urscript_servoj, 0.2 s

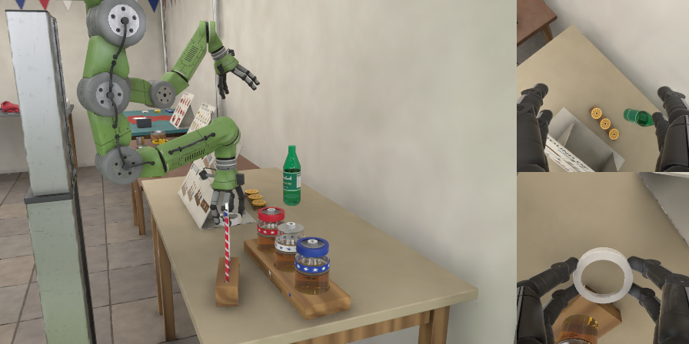R joints -15 -16 11 110 131 131 99, 355 -127 82, 1 -1 -100, 68 74 0, 56, tips 19 -35 146, 18 37 146, -18 37 146, -18 -37 146. L joints 24 -7 72 75 132 139 -119, 551 382 415, 51 13 -85, 63 -73 26, 126, tips 18 74 147, 18 -74 147, -18 -74 147, -18 74 147. Torso joints 837. Base. Camera 34 -1336 543, 31 92 -25, 94 -33 -1
servoj([-0.2637, -0.2772, 0.1915, 1.9149, 2.2880, 2.2951, 1.7344]) # right
rq_move(142) # right
set_thumb([0.019, -0.035, 0.146]) # right
set_index([0.018, 0.037, 0.146]) # right
set_middle([-0.018, 0.037, 0.146]) # right
set_ring([-0.018, -0.037, 0.146]) # right
servoj([0.4170, -0.1171, 1.2575, 1.3037, 2.3088, 2.4197, -2.0840]) # left
rq_move(0) # left
set_thumb([0.018, 0.074, 0.147]) # left
set_index([0.018, -0.074, 0.147]) # left
set_middle([-0.018, -0.074, 0.147]) # left
set_ring([-0.018, 0.074, 0.147]) # left
set_torso([0.837])
set_base([0.000, 0.000, 0.0000])

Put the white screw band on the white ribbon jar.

servoj([-0.2319, -0.3542, 0.3620, 1.9594, 2.0811, 2.5326, 1.2534]) # right
rq_move(172) # right
set_thumb([0.018, -0.011, 0.139]) # right
set_index([0.018, -0.001, 0.133]) # right
set_middle([-0.018, 0.001, 0.135]) # right
set_ring([-0.018, 0.000, 0.134]) # right
set_base([0.000, 0.000, 0.0001])
